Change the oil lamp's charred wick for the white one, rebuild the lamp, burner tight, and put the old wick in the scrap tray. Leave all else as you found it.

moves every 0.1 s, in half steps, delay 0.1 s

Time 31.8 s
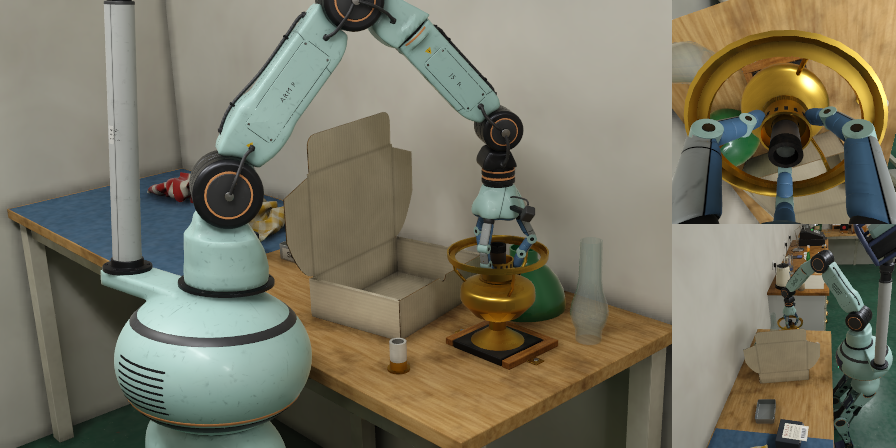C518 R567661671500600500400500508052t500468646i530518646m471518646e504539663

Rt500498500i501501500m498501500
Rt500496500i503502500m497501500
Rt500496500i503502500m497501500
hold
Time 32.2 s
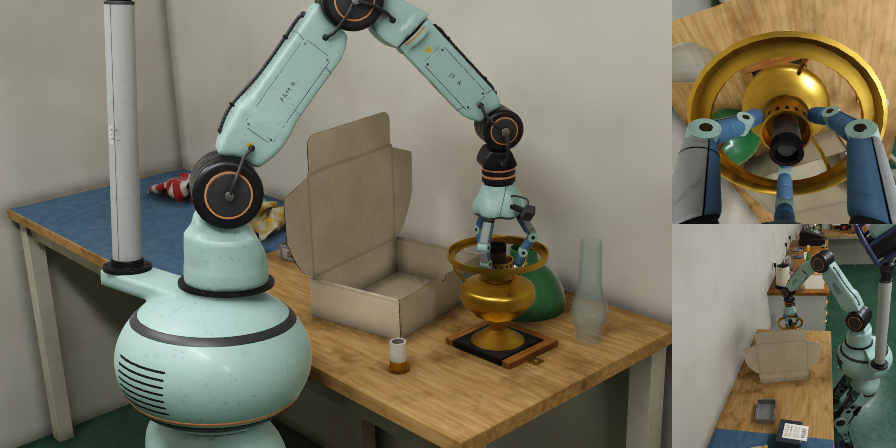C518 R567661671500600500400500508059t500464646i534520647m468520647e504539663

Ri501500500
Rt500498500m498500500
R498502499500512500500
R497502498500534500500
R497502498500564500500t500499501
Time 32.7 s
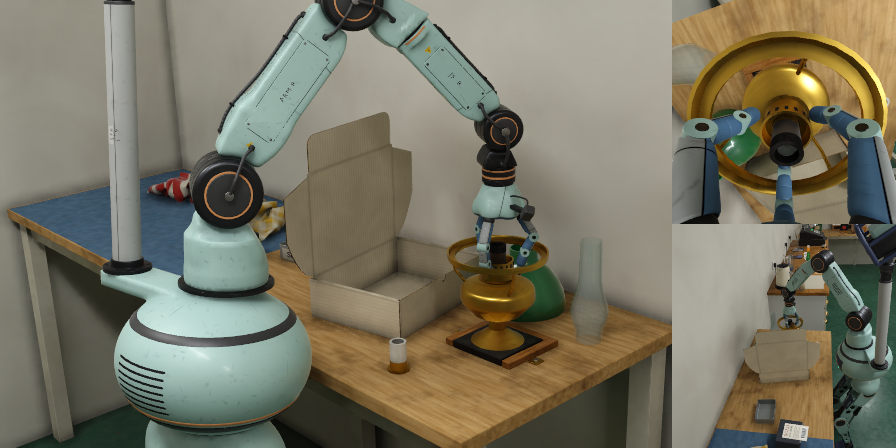C518 R567661671500600500401500512063t500461646i535520647m466520647e504539663

R498500499500594500500
R500500500500612500500
R500500500500616500500
R498500499500616500500
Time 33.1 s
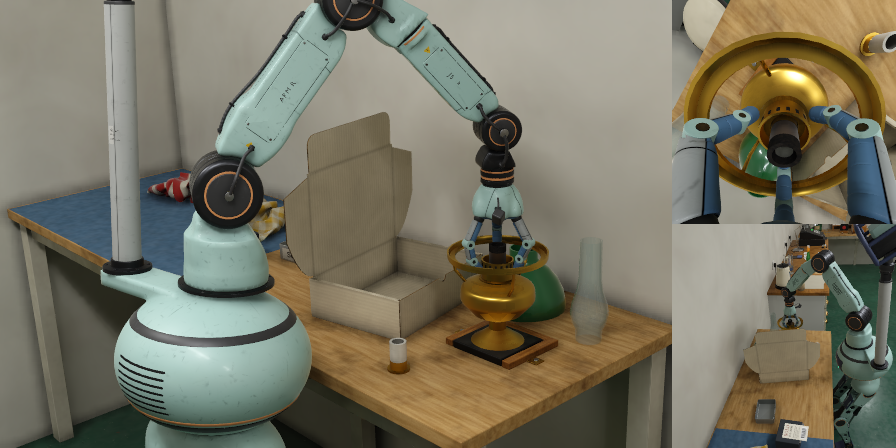C518 R566661671500600500428500570064t500460647i535520647m465520647e504539663

R498500499502616501500
R500500500502616501500
R500500500500616500500
R499500502500618500500
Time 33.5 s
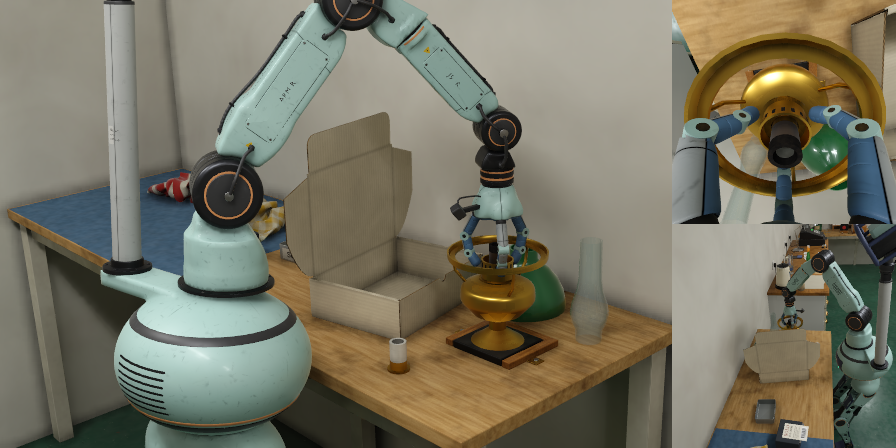C518 R566661670500600500509500600064t500460647i535520647m465520647e504539663

R499500502500618500500
R500500500502618501500
R500500500502618501500
R500500500500616500500
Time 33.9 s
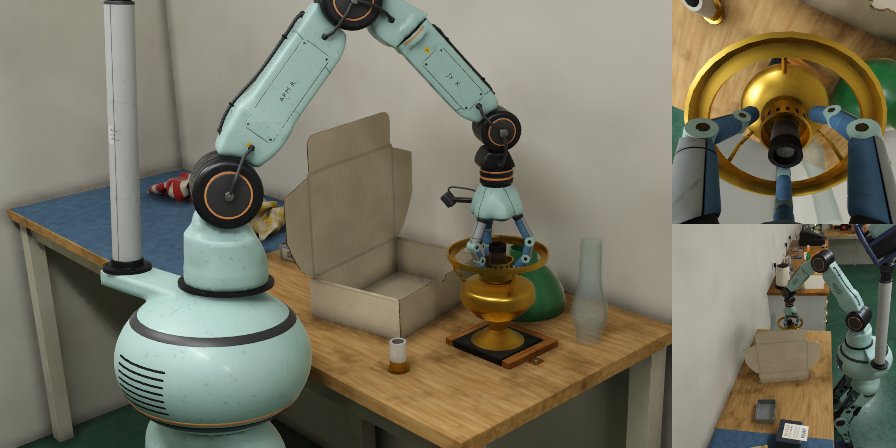C518 R566661671500600500584500554064t500460647i535520647m465520647e503539663

R499500502500618500500
R499500502500616500500
R500500500500616500500
R502500501500616500500
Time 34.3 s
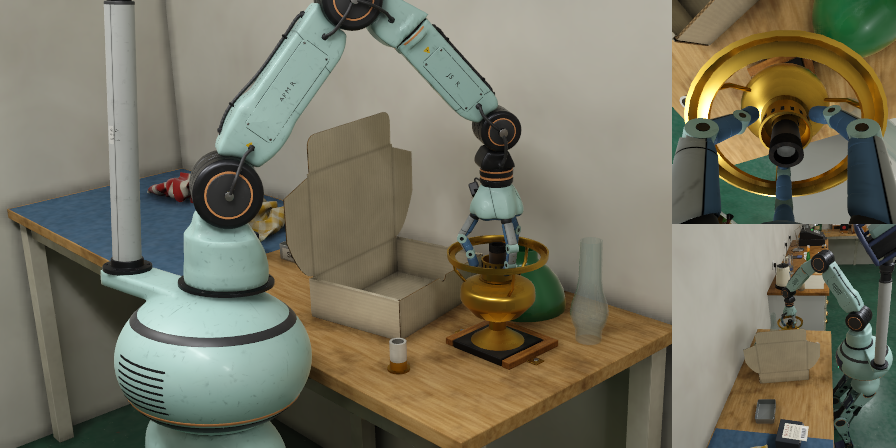C518 R566661671500600500595500468064t500460647i535520647m465520647e503539663

R502500501500618500500
R502500501500618500500
R500498500500618500500
R500500500500618500500
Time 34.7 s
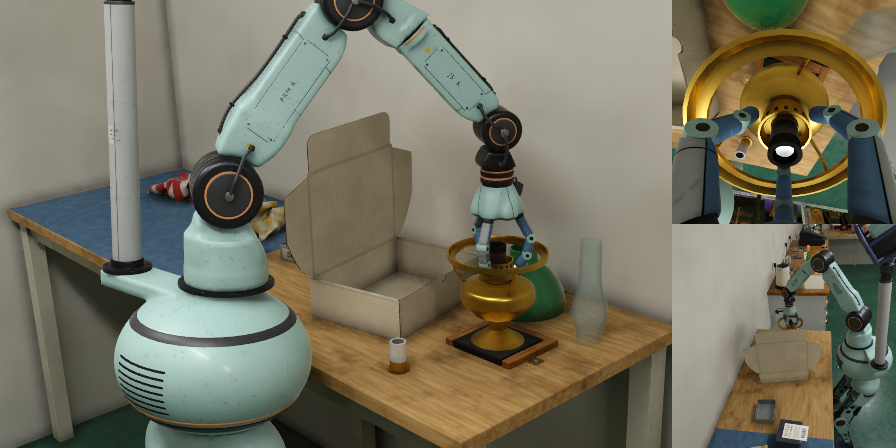C518 R566661671499600500536500407064t500460647i535520647m465520647e504539663

R500500500501618498500
R502500501501616498500
R503500500500616500500
R501500498500604500500
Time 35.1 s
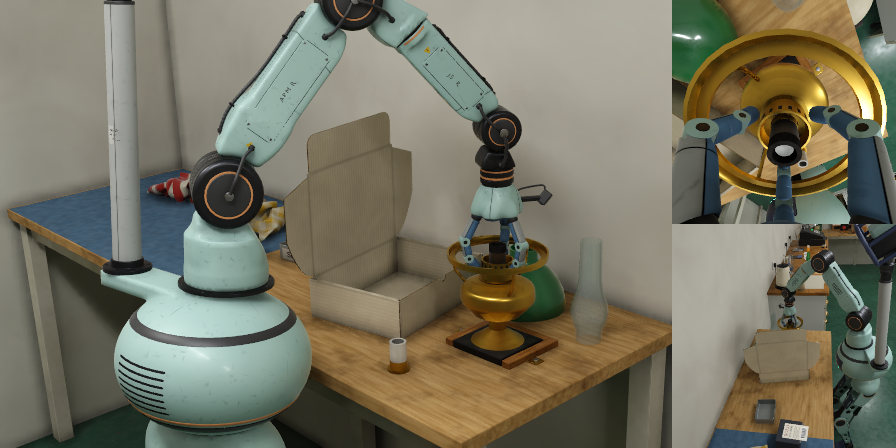C518 R566661671500600500449500414064t500460647i535520647m465520647e504539663

R500500500500576500500
R500500500500548500500t500513500i489494500m510494500
R500500500
R500500500500504500500t500505500i496497500m504498500
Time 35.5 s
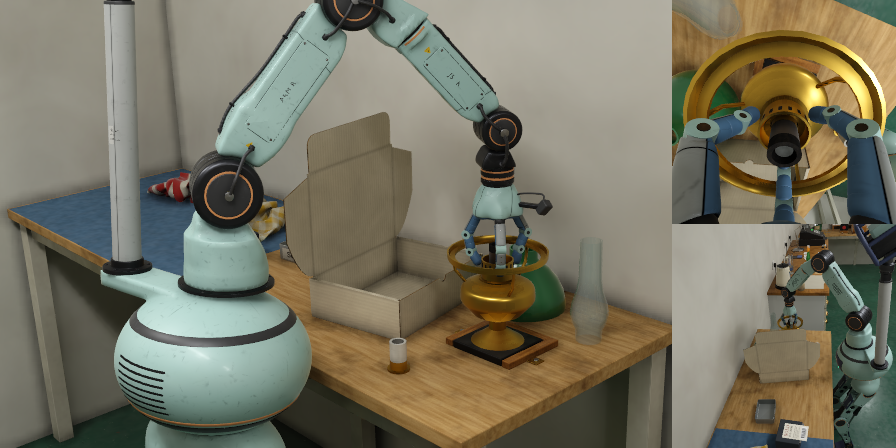C518 R566661671500600500409500459059t500463647i533519647m467519647e504539663

Rt500510496i487492495m513492495
Rt500520491i474485487m526485487
Rt500528486i465480479m534480480
R500498500500488500500t500528487i466481480
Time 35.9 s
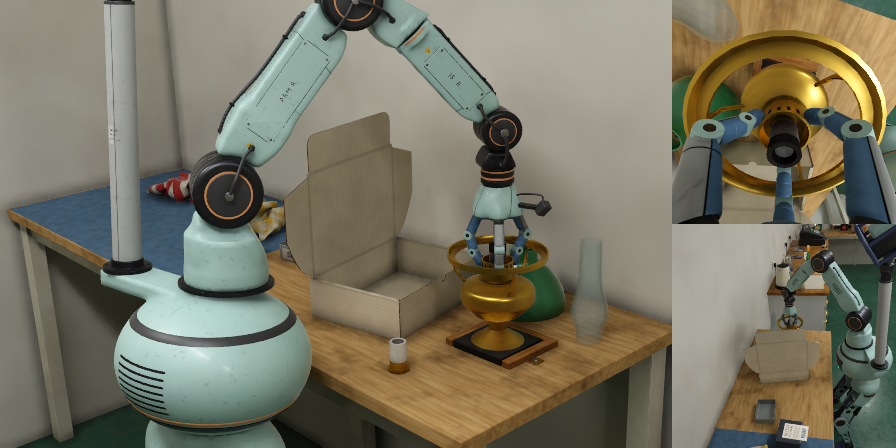C518 R566661671500600500408500460052t500467647i530517647m470517646e504539663

R500498500500466500500t500527488i466482481m533481482
R500498500500436500500
R499498502500406500500
R499498502500388500500
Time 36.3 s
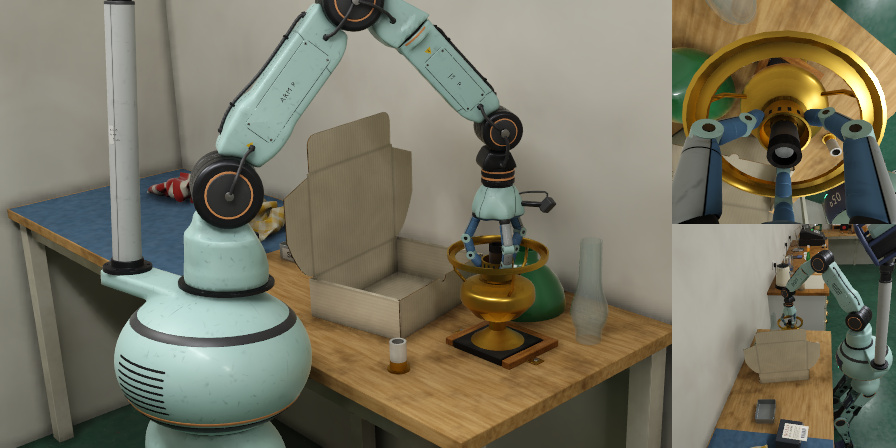C518 R566661671500600500428500430051t500467646i529517646m470516646e504539663

R497498500500382500500
R497498500500380500500
R497498500500384500500
R497496500500384500500
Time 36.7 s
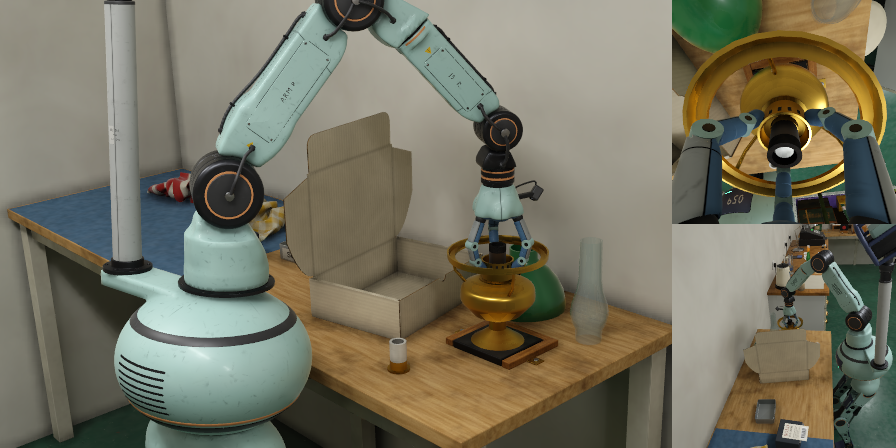C518 R566661671499600500509500400051t500467646i529517646m470516646e504539663

R498496499500382500500
R497498498500382500500
R497498498500384500500
R498496499500384500500
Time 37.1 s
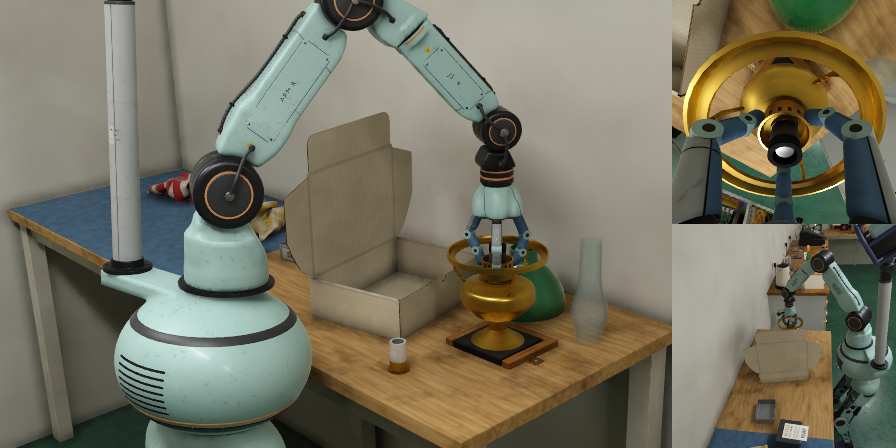C518 R566661671500600500583500445051t500467646i529517646m470517646e504539663

R498496499500384500500
R500496497500382500500t500526489i467480481m534482481
R500496497500382500500
R500496497500384500500
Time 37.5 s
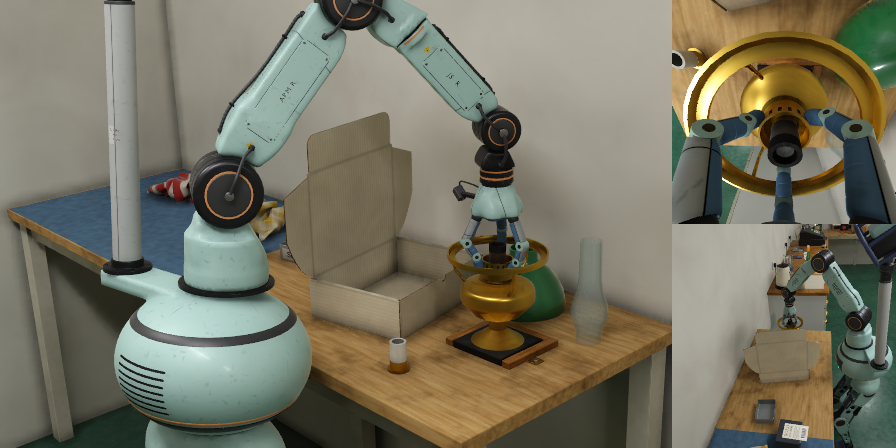C518 R566661671500600500595500530051t500467646i530517646m470517646e503538663

R500496497500382500500
R500496497500382500500
R501496498499384502500
R501496498498384499500
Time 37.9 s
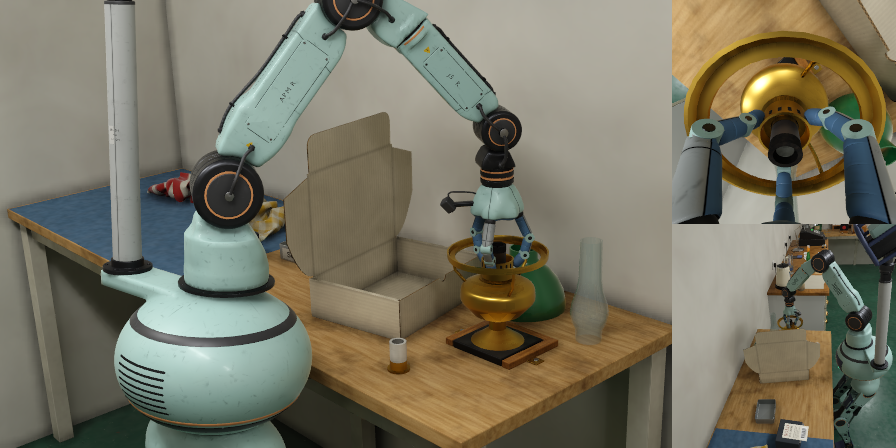C518 R566661671500600500536500593051t500468646i530517646m470517646e503538663

R500496500500382500500
R500496500500384500500
R500496500500384500500
R500496500498384499500
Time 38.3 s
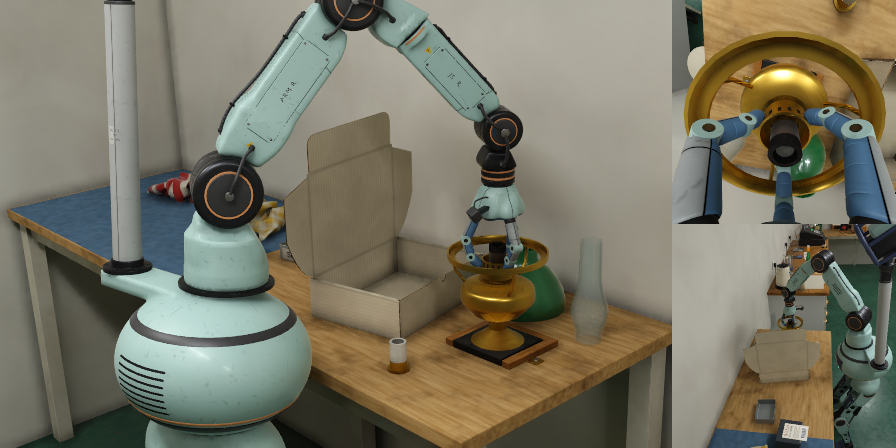C518 R566661671499600500450499587051t500467646i530517646m470517646e504539663

R500496500498382499500
R500496500500396500500
R500496500500422500500
R500496500500452500500
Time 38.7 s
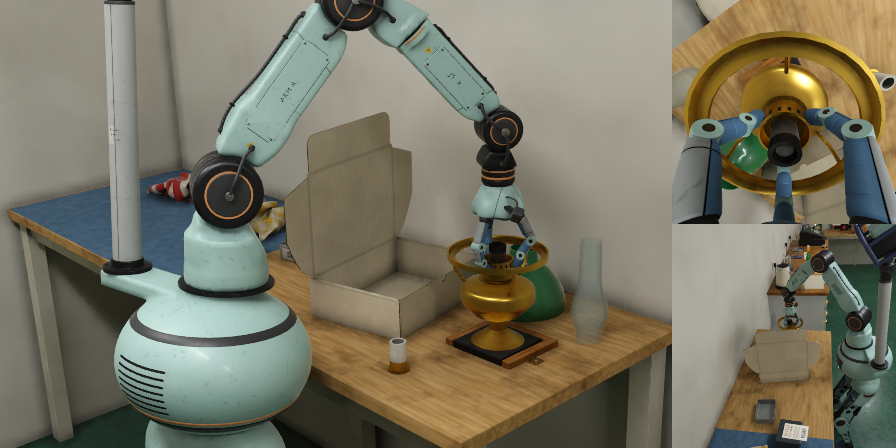C518 R567661671499600500403499523051t500467646i530517646m470517646e504539663

R500496500500480500500
Ri466482481
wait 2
Rt500513496i481490493m518490493
Rt500499500i500499500m501500500
Rt500498500i502501500m498501500
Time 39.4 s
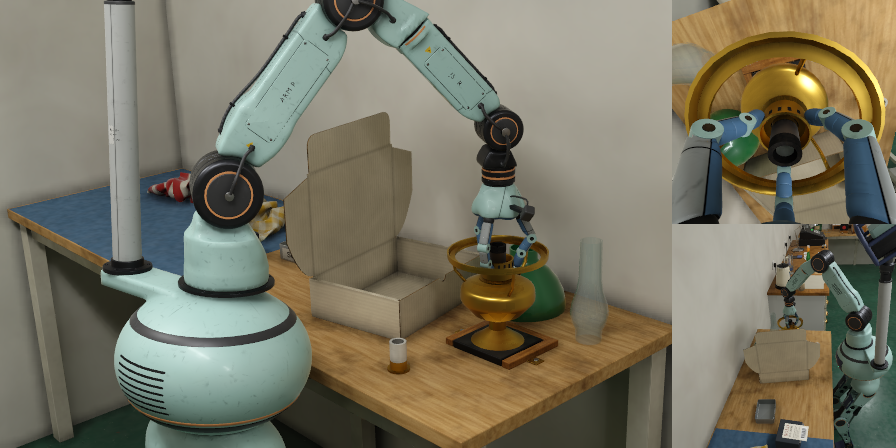C518 R567661671499600500400499509052t500467646i530518647m470517646e504539663

Rt500496500i503502500m497502500
Rt500495500i504502500m496502500
Rt500495500
R498502499t500497500
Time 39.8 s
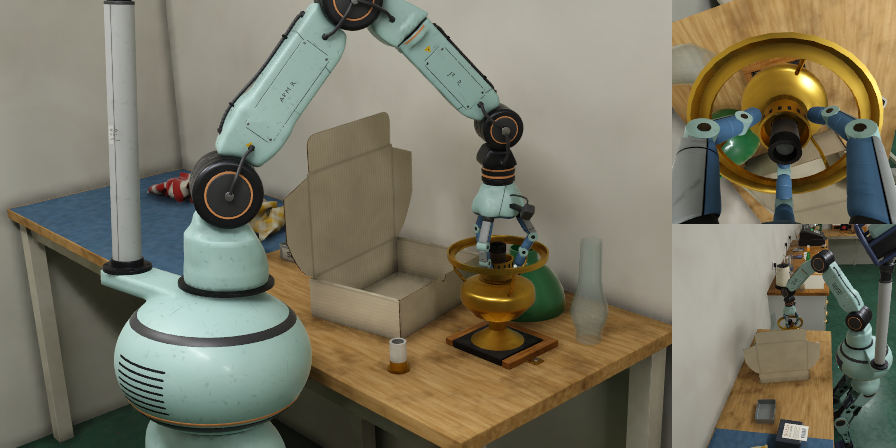C518 R567660671499600500400499509062t500462646i534520647m466520647e504539663

hold
R500500500500512500500
R500500500500534500500
R500500500500562500500
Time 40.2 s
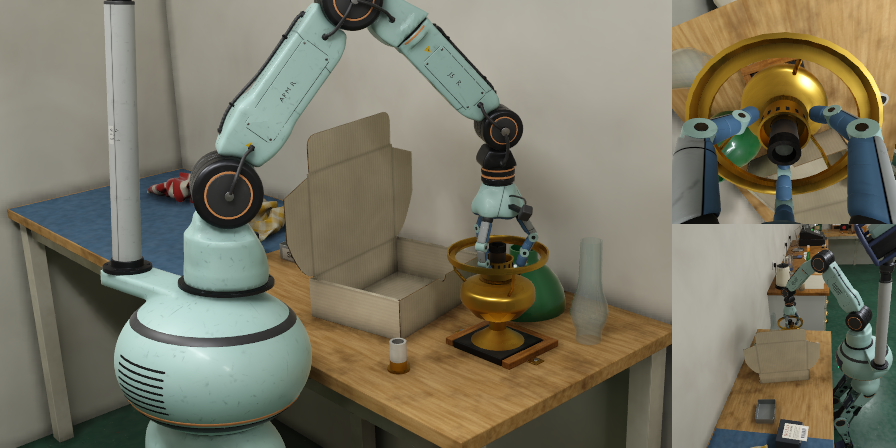C518 R566661671499600500401499516065t500460646i535520647m465520647e504539663

R500500500500588500500
R500500500500604500500
R498500499500608500500
R498500499500598500500
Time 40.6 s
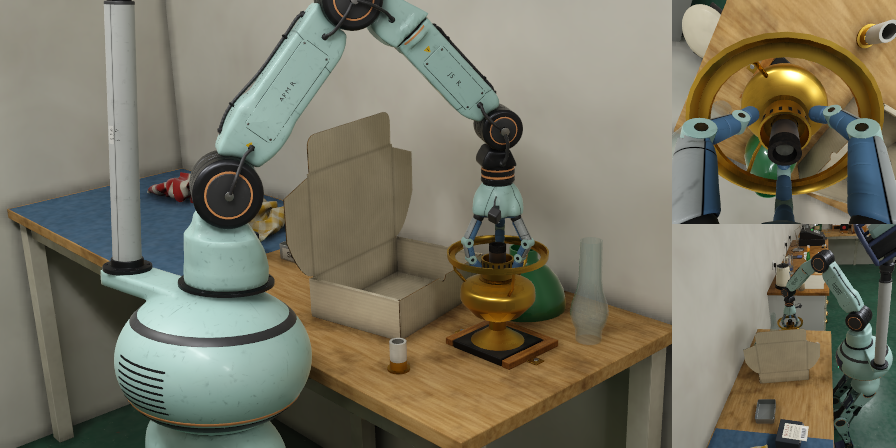C518 R566661671500600500434500575065t500460646i535520647m465520647e503539663

R500500500500576500500
R500500500500546500500t500511501i489494500m510494500
R500500500500518500500
R500500500500504500500t500508500i493496500m507496500
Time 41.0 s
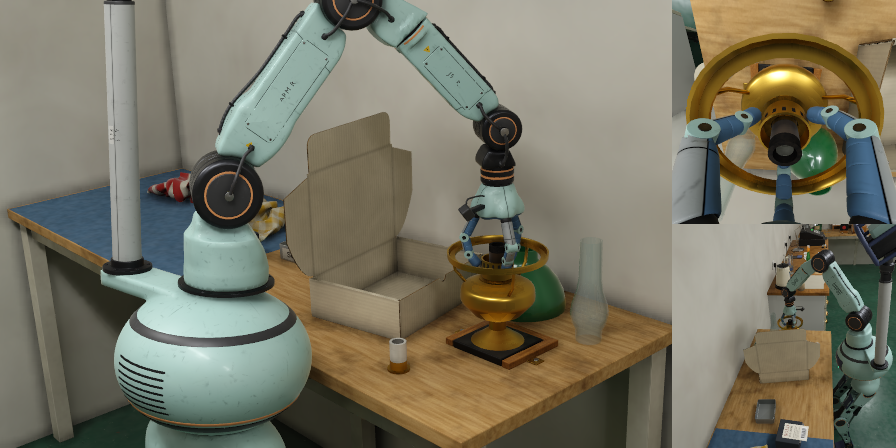C518 R566661670500600500477500597056t500465647i531518647m468518647e503538663

Rt500505497i490495496m510495496
Rt500516493i477487489m523487489
Rt500526488i466481480m534480481
R500500500500488500500
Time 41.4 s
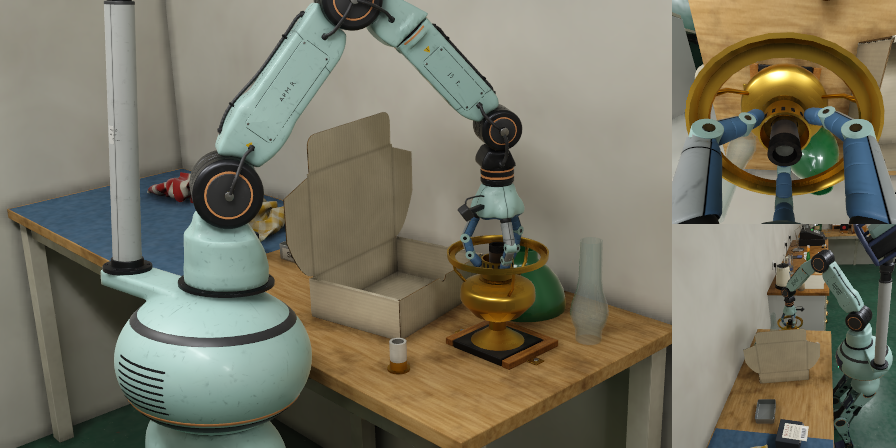C518 R566661671500600500478500597052t500467646i530516647m470517646e503538663

R501498498500466500500i466482481
R503496500500438500500m534482482
R502496501500410500500
R502496501500394500500
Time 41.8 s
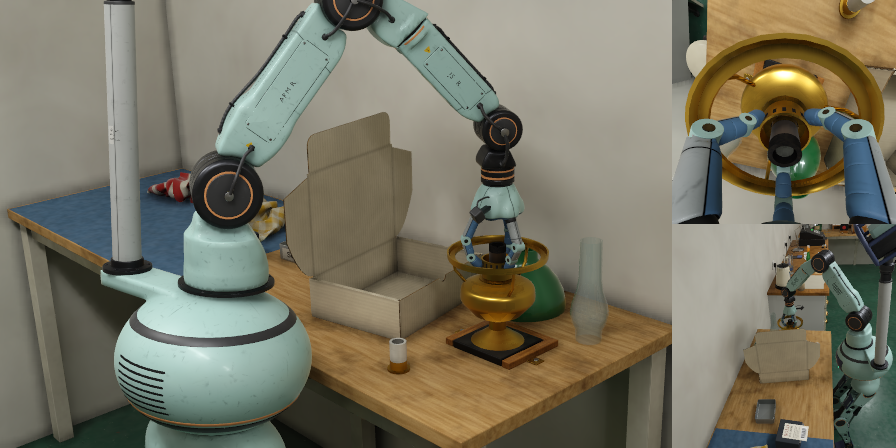C518 R566661670499600500445500583052t500468646i529517646m469517646e504539663

R502496501500392500500
R502494501500404500500
R499494502498424499500
R499496502498454499500
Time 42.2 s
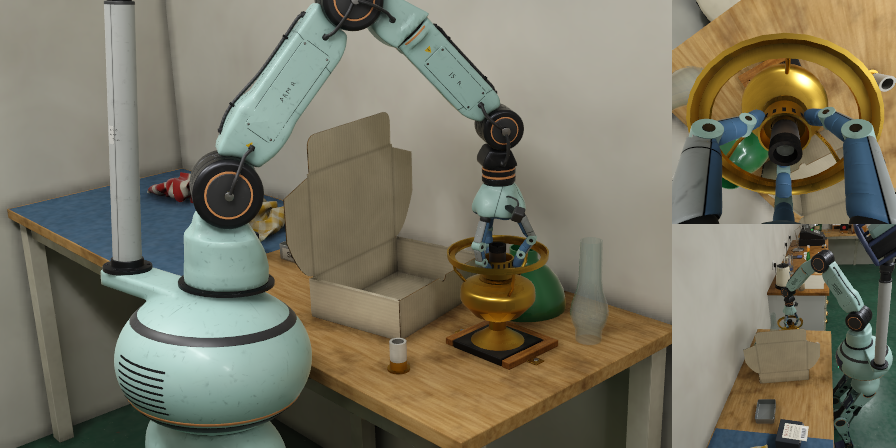C518 R567660671499600500403499523051t500468646i529517646m469517646e504539663

R500500500500480500500
R500500500
hold
R498500499500500500500
R500500500
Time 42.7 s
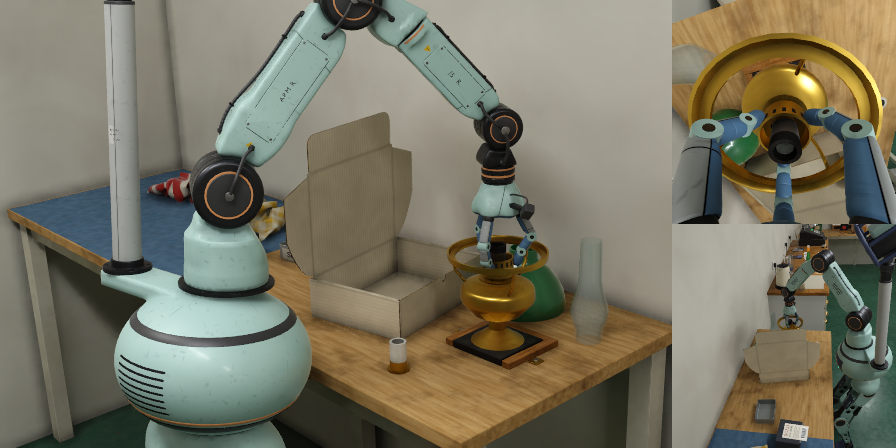C518 R567660671500600500400500509051t500468646i529517646m469517646e503538663

hold
R500490500
R500472500
R500448500
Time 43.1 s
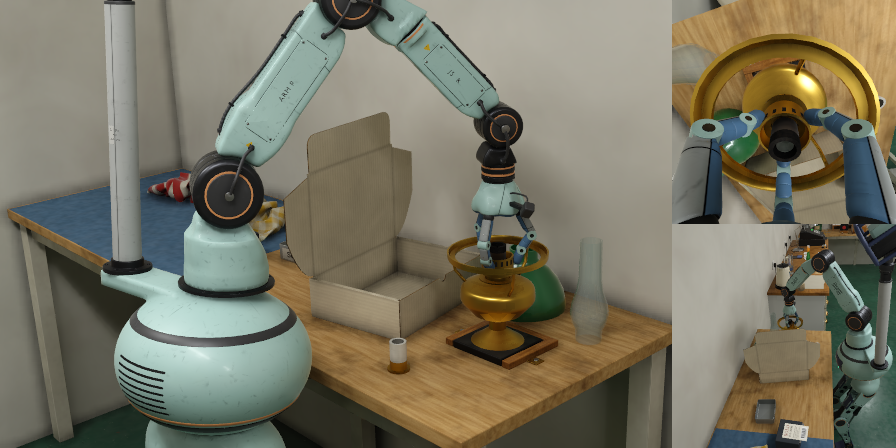C518 R567659671500600500400500509051t500468646i529517646m469517646e503538663

R498426499
R497410493m535483482
R493406483
R483424458500512500500
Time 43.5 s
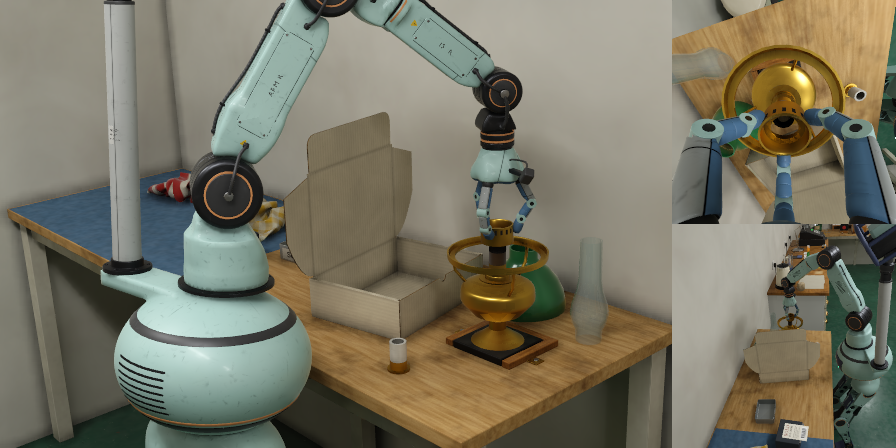C518 R566642670500600500400500509051t500468646i530517646m470517646e495533661

R471460427500532500500
R464492407500544503500
R461510403500544503500
R461522403500542500500
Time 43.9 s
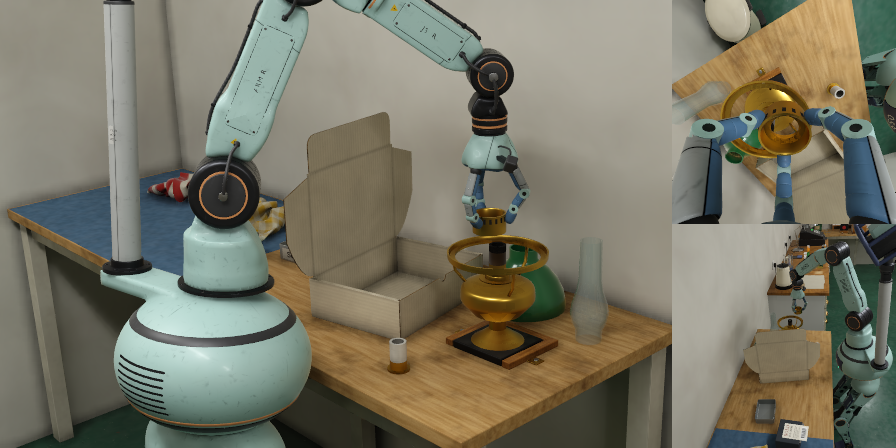C518 R560635653500600501405499533051t500468646i530517646m470517646e486527656

R464534407497540500500
R468548418497540500500
R473570428497540500500
R475584440500540500500
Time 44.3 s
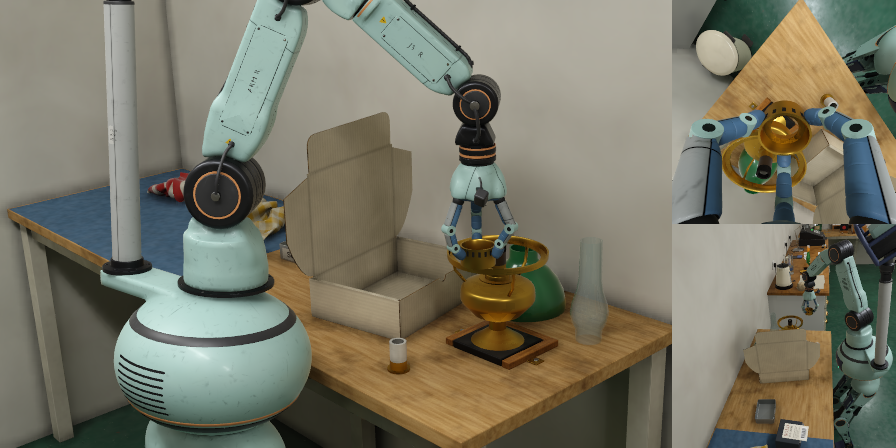C518 R552643634500600500420500560051t500468646i530517646m470517646e485526650

R479590448500540500500t500524490i466483482
R483594458497534500500
R486600468497526500500
R491602479500516500500
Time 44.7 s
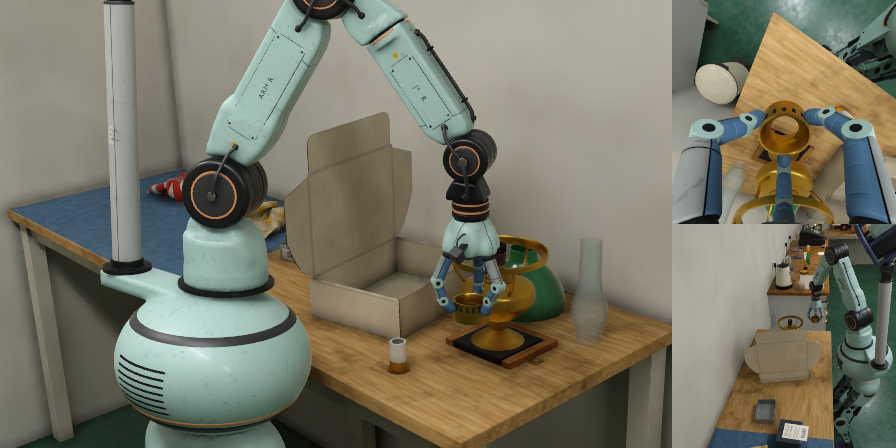C518 R547664624499600500440500580051t500468646i530517646m470517646e496532644

R497604490
R500598497498502499500
R499588502
R499568502
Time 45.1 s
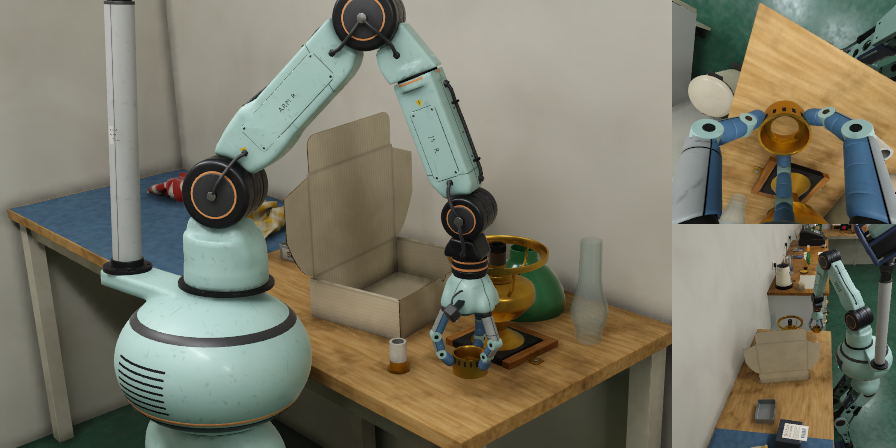C518 R546687621499600500444500583051t500468646i530517646m470517646e511544638

R500542500
R498528499
R500520500
R500514500
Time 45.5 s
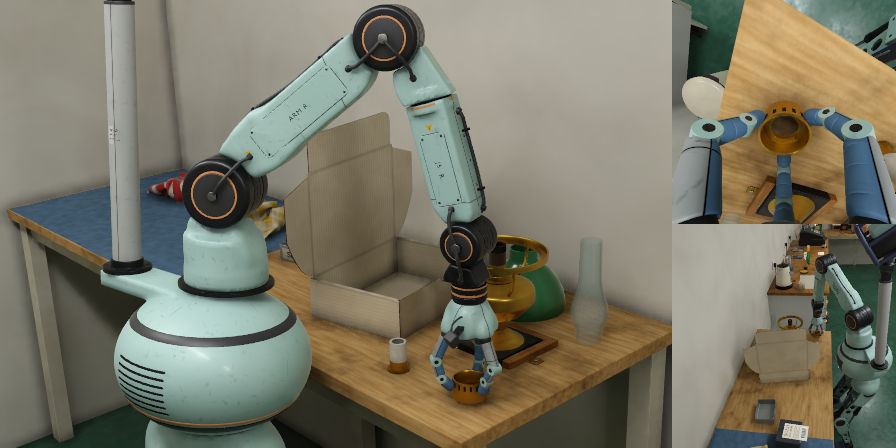C518 R546696621499600500444500583051t500468646i530517646m470517646e519552637

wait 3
Rt500518493i473487488m528486488
Rt500506498i490495497m510495497
Rt500499500i501500500m499500500
Rt500497500i502501500m497502500
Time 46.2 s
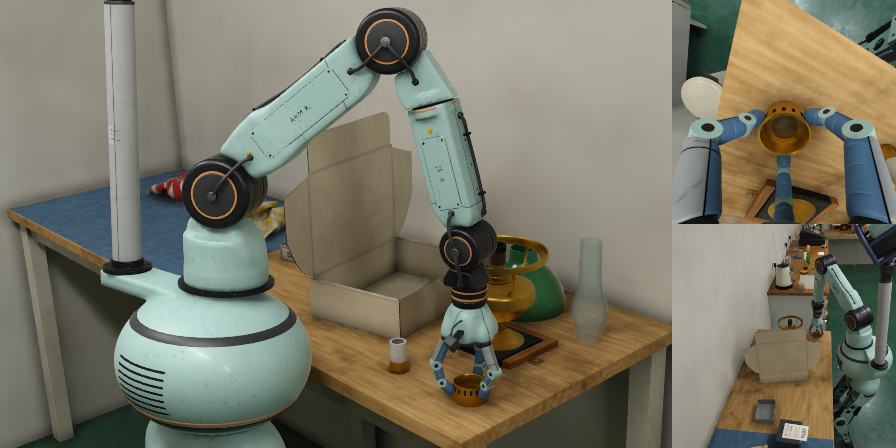C518 R546697621500600500444500583053t500466646i530517646m469518646e520553636

Rt500496500i504502500m496503500
Rt500492500i506504500m494504500
Rm497502500
Rt500496500i503502500
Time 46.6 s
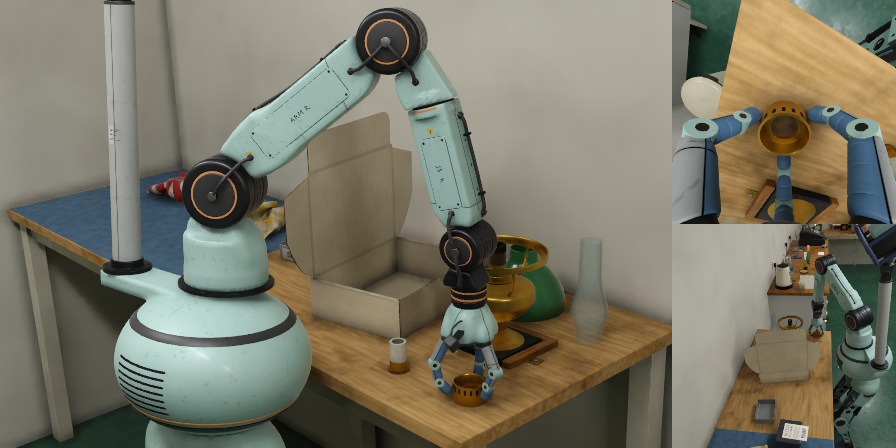C518 R546697621500600500444500583066t500460646i535520647m464521646e520553636

hold
Rt500500501
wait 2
R500480500
R500456500
R500428500
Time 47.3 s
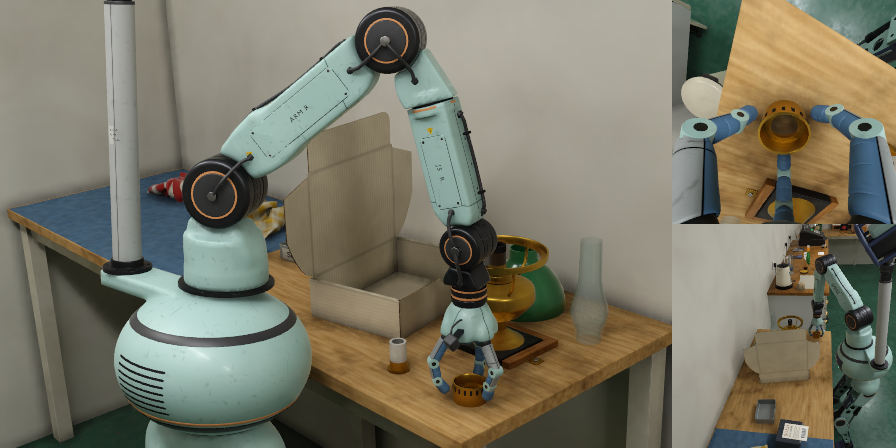C518 R546696621500600500444500583069t500458647i537521646m463521646e519552637

R500408503i499500500
R503398510500494500500
R506398519500488500500t500501500m501500500
R513398529502480501500t500506499i494496499m506496499
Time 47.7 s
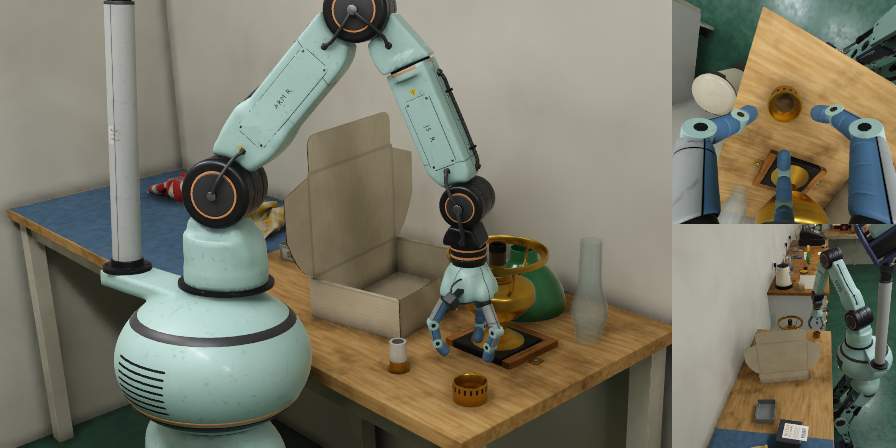C518 R547677622500600500443500582069t500458647i537521647m463521646e506539640

R516404539500472503500t500504500i497498500m503498500
R520410551499466502500t500508498i490494498m509495498
R524420562500466500500t500501500i499499500m501499500
R531440577502466501500t500505499i495497499m505497499
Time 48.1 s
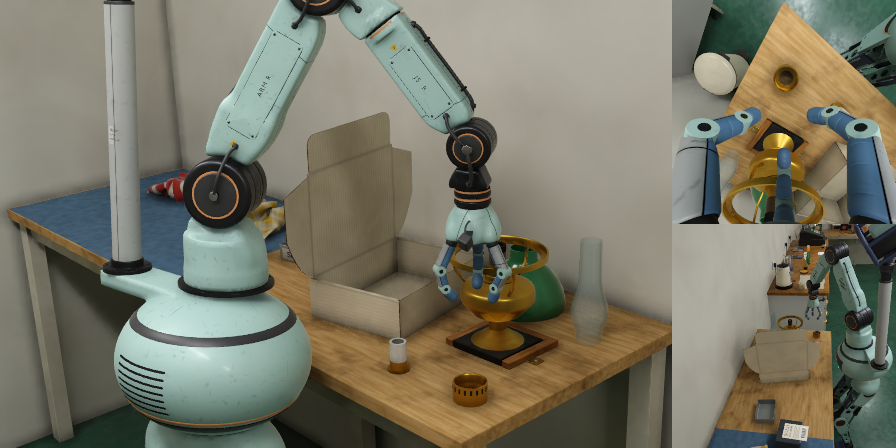C518 R550655631500600499428501569057t500463646i531518646m468518646e492530648

R537462589502466501500t500499501i501501501m499501501
R540472595502468501500t500503500i496498500m504498500
R539474597502468501500t500499501i501501501m499501501
R540474595501468498500t500504499i495497499m505497499
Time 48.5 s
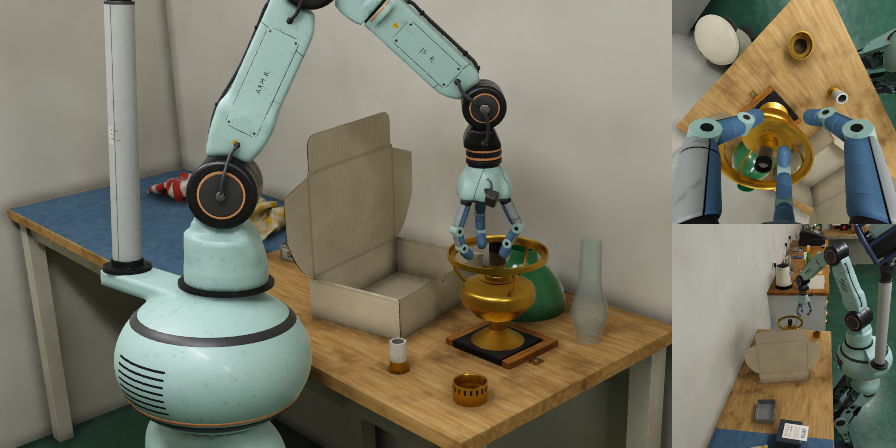C518 R558645649500600499412500548051t500466646i529517646m471517646e489529654

R536476587501470498500t500500501i501500501m499501501
R527480569502476501500t500503499i496498499m504498499
R518488543502486501500t500499501i502501501m498501501
R510494520503494500500
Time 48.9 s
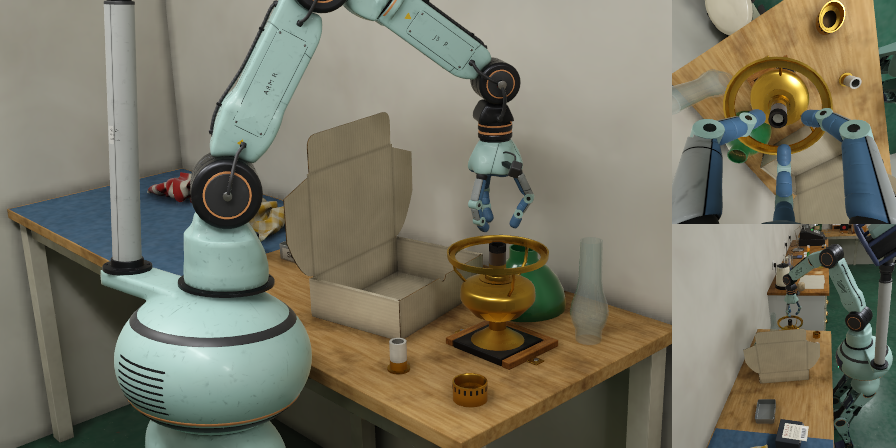C518 R565639668499600499404500528047t500468646i527515646m473516646e492531660

Rm498501501
hold
R498500499500500500500
R500502500
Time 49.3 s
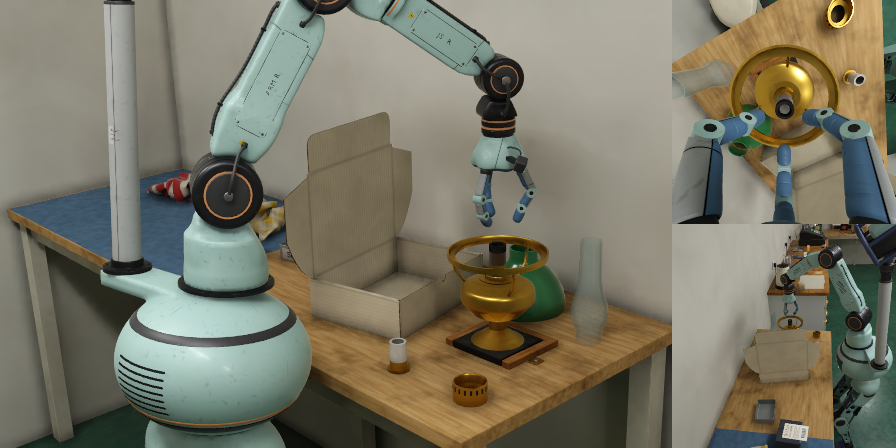C518 R567639671500600500403500525050t500467647i528516647m472516647e493531661

R500514500
R500530500t500501500
R500546500
R500554500
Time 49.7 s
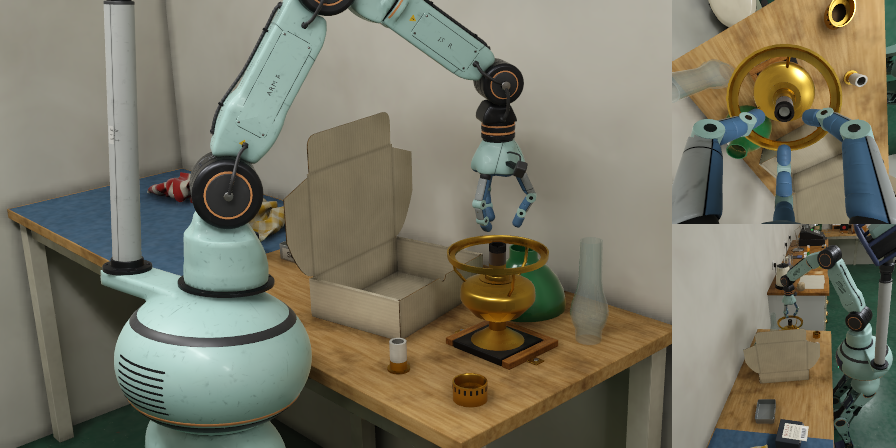C518 R567642671499600500403499525050t500467647i528516647m472516647e494532661

R500550500
R500540500
R500530500
R500520500
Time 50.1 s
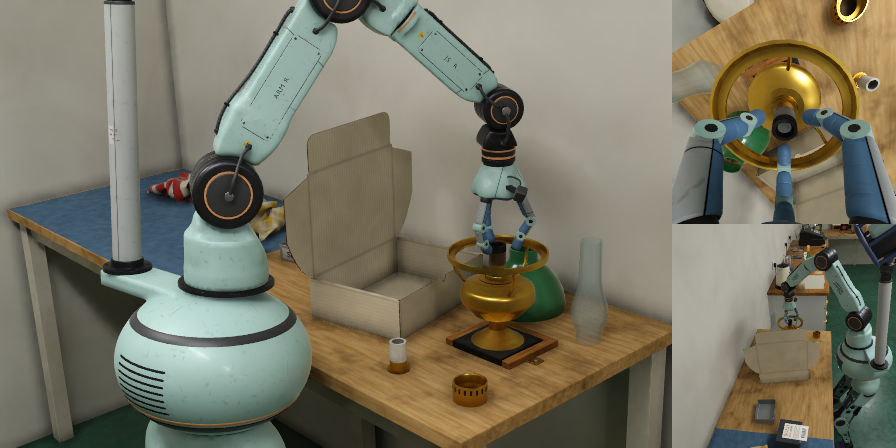C518 R567653671499600500403499525049t500468647i528516647m472516647e500536662

R498512499
hold
R500500500
Rt500507500i494497500m505497500
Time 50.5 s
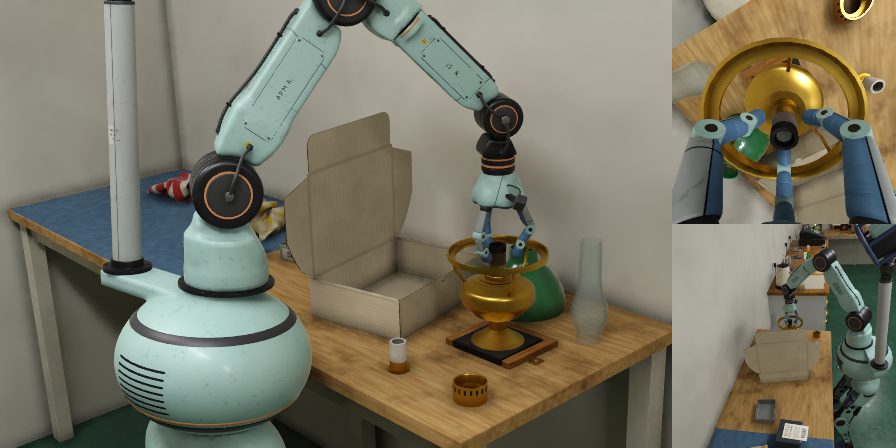C518 R566656671499600500403499525049t500468647i528516647m472516647e501537663

Rt500513500i489494500m511494500
Rt500513500i489494500m511494500
Rt500506500i490494500m511494500
Rt500504500i498498500m502498500
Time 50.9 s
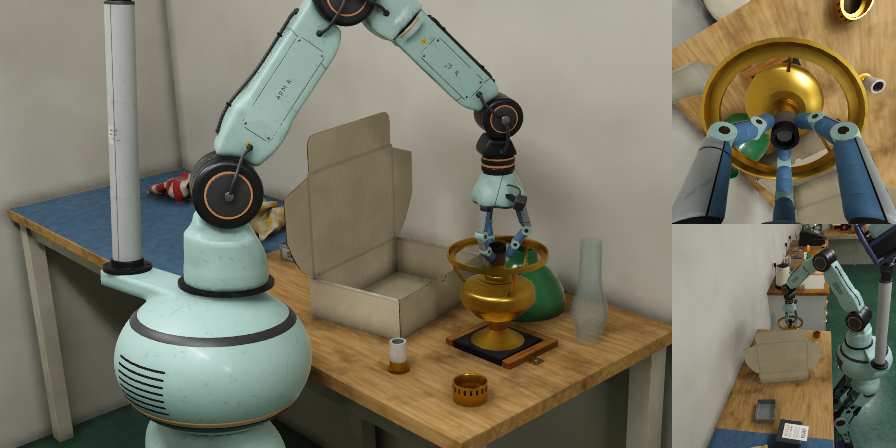C518 R566656671500600500403500525028t500479647i519511647m480512647e501537663

Rt500505498i495497497m504497497
Rt500509496i491495495m509495495
Rt500510494i488493493m512493493
Rt500510495i489493494
